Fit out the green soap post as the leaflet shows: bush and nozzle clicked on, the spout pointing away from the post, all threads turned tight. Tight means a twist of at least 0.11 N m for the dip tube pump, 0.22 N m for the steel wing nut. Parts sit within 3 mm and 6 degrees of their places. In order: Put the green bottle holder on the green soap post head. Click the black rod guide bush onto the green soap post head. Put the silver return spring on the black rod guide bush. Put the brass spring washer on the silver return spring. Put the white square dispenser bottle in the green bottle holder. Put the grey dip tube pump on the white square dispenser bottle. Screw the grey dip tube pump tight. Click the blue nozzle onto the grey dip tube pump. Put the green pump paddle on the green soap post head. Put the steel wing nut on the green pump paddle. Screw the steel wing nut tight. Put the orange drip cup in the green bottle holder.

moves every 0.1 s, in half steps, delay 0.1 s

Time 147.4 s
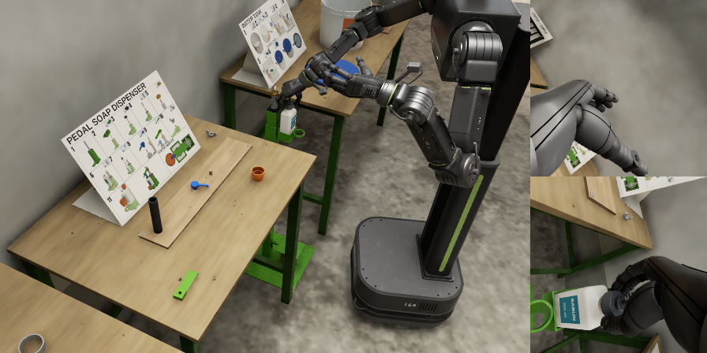C542 R527756633494596529403501477036t511515604i520564605m504563605r492536548l482535543e601695684 L548646514455484588588506546081t513510603i518411604m503411605r489410602l476412586e633715499

R506496506497386501500r500498504l500500503
R503496506496398500500r500499503
R501494507497408501500
R497492510496414503500r500500502l500500501
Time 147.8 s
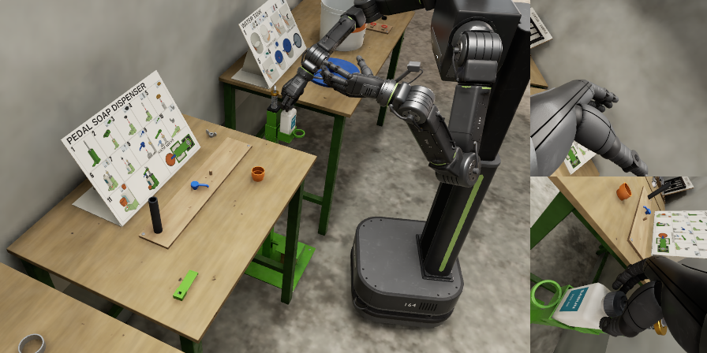C542 R528756633478596518444503417040t512513604i520565605m505566605r492533553l482534548e599684692 L548646515455484588588506546081t513510603i518411604m503411605r489410602l476412586e634715499

R496492507496416503500r500500502l501499502
R500494504497414501500
R502496501496404500500
R502496501496402500500
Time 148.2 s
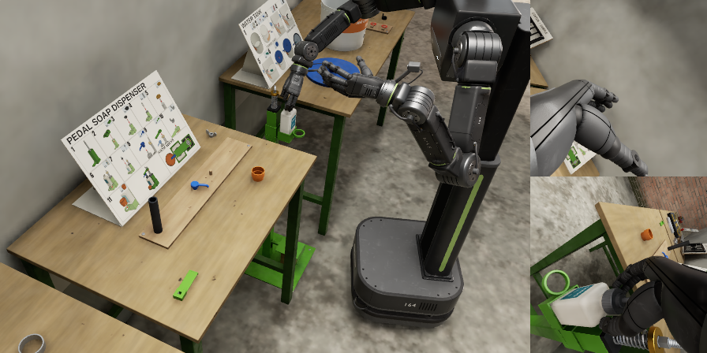C542 R527756634472596508482503402040t512513604i520565605m505566605r492533555l482533549e597681691 L548646515455484588588506546081t513510603i518411604m503411605r489410602l476412586e634715499

R503496499496414500500
R503496499497434501500
hold
R503498502500482500500
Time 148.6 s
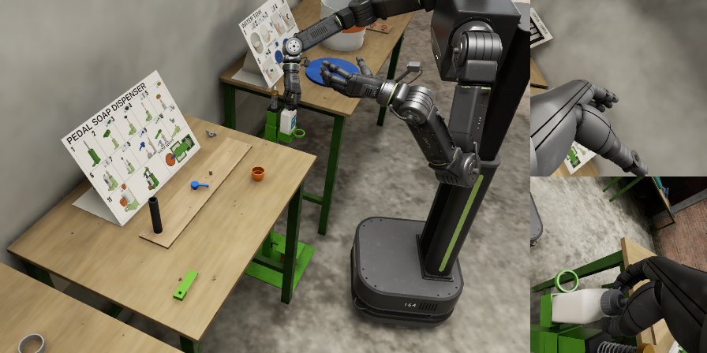C542 R527756634473596490536500407040t512513604i520565605m505566605r492533555l482533550e593685681 L548646515455484588588506546081t513510603i518411604m503411605r489410602l476412586e634715499

hold
hold
R502498501
Rt500501500i500499500m500499500
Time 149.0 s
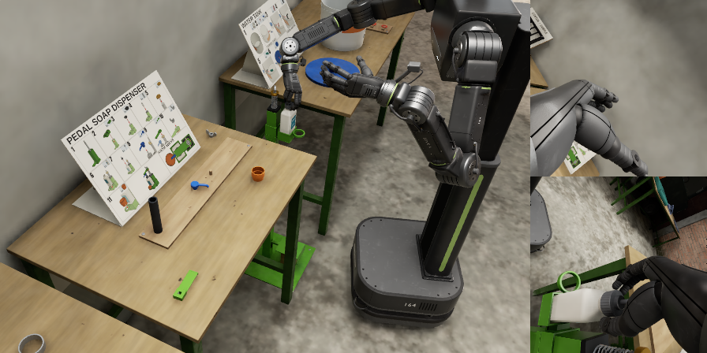C542 R528755634474596488544500410040t512513604i520565605m505566605r492533555l482533550e592685679 L548646515455484588588506546081t513510603i518411604m503411605r489410602l476412586e634715499

Rt500505500i500495500m500495500
R502498501500502500500
R502498501500504500500t500505500m500495500
R503498502500506500500t500504500i500496500m500495500
R504500500500510500500t500504500m500495500
